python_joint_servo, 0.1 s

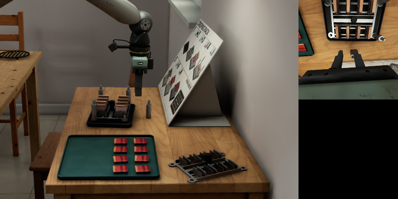R joints -5 51 15 74 -14 58 21, 652 145 101, -2 -1 -100, -1 100 -1, 30. Torso joints 582. Base. Camera 600 -1338 564, 6 95 -31, 100 -5 2
arm.servo_j([-0.083, 0.890, 0.259, 1.296, -0.242, 1.011, 0.374])
arm.gripper.move(0.030)
torso.move(0.582)
base.move(0.000, 0.000, 0.000)

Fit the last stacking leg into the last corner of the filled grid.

arm.servo_j([-0.102, 0.972, 0.255, 1.166, -0.242, 1.036, 0.367])
